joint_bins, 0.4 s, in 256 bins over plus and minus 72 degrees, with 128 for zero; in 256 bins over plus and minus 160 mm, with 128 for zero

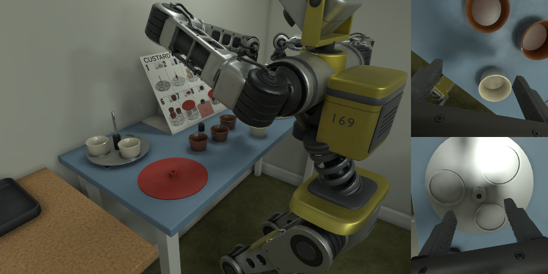R joints 85 77 -82 114 -90 93 -83, 377 -353 87, 0 0 -100, 87 49 0, 65. L joints 113 6 -102 111 -71 74 -41, 299 -40 113, 0 0 -100, 65 -76 -1, 95. Torso joints 350. Base. Camera -249 646 463, 65 -60 -46, -68 -73 0

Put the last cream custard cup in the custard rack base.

128 128 128 128 128 128 128 151 123 108 130 112 127 128 124 221 128 128 128 128
